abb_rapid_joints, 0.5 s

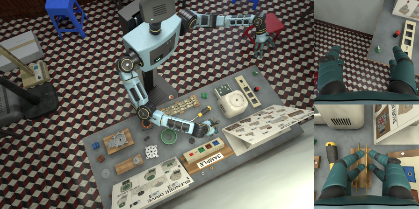R joints 56 17 -47 62 73 -71 44, 622 -34 880, 19 59 -79, 95 -30 0, 8, tips 19 -12 131, 19 12 131, -19 12 131, -19 -12 131. L joints 2 52 33 88 -117 77 -113, 499 595 956, 67 -1 -74, -1 -100 0, 112, tips 19 66 131, 19 -66 131, -19 -66 131, -19 66 131. Torso joints 672. Base. Camera 600 -467 2043, -26 22 -94, 67 74 -1
T_ROB_R: MoveAbsJ [56.3,16.9,-46.8,62.4,73.0,-71.0,44.5], vmax, fine, tool0;
T_ROB_R: g_MoveTo 8.2;
T_ROB_R: Set_thumb [18.6,-12.1,131.3];
T_ROB_R: Set_index [18.6,12.3,131.0];
T_ROB_R: Set_middle [-18.6,12.3,131.0];
T_ROB_R: Set_ring [-18.6,-12.3,131.0];
T_ROB_L: MoveAbsJ [1.9,52.5,33.1,87.7,-117.4,77.1,-112.7], vmax, fine, tool0;
T_ROB_L: g_MoveTo 111.7;
T_ROB_L: Set_thumb [18.6,66.1,131.1];
T_ROB_L: Set_index [18.6,-66.1,131.0];
T_ROB_L: Set_middle [-18.6,-66.1,131.0];
T_ROB_L: Set_ring [-18.6,66.1,131.0];
Set_torso [672.3];
Set_base [0.0,0.0,0.0];

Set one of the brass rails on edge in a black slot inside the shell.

T_ROB_R: MoveAbsJ [55.6,16.7,-47.0,61.9,72.6,-70.0,43.8], vmax, fine, tool0;
T_ROB_R: g_MoveTo 8.0;
T_ROB_R: Set_index [18.6,12.6,130.6];
T_ROB_R: Set_middle [-18.6,12.6,130.6];
T_ROB_R: Set_ring [-18.6,-12.6,130.6];
T_ROB_L: MoveAbsJ [2.0,52.5,33.1,87.6,-117.3,77.1,-112.7], vmax, fine, tool0;
T_ROB_L: Set_index [18.6,-66.2,131.0];
T_ROB_L: Set_middle [-18.6,-66.2,131.0];
T_ROB_L: Set_ring [-18.6,66.2,131.0];
